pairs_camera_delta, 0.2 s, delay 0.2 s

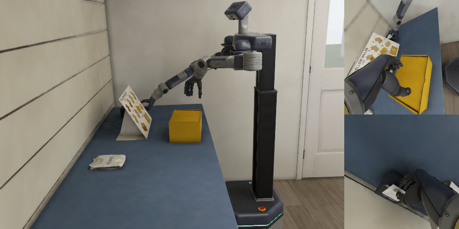R -255 -66 2548, -99 13 5, 14 95 28, 12, tips 16 35 123, 21 61 125, 4 64 125, -12 63 121, -28 66 109. L 139 -118 2000, 5 96 29, 56 21 -80, 70, tips 15 -4 124, 21 -90 125, 4 -90 125, -13 -90 122, -28 -91 109. Base. Camera 728, -4 -96 -29

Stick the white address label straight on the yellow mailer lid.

R: position x=+0 y=+0 z=+0 grip=-12 thumb thumb_x=+0 thumb_y=+8 thumb_z=-2 index index_x=+0 index_y=-4 index_z=-1 middle middle_x=+0 middle_y=-4 middle_z=-1 ring ring_x=+0 ring_y=-3 ring_z=+0 little little_x=+0 little_y=-4 little_z=+0 | L: grip=+1 thumb thumb_x=+0 thumb_y=+1 thumb_z=+0 index index_x=+0 index_y=-1 index_z=+0 middle middle_x=+0 middle_y=+0 middle_z=+0 ring ring_x=+0 ring_y=+0 ring_z=+0 little little_x=+0 little_y=+0 little_z=+0 | base forward=+0 left=+0 turn_left=+0.0
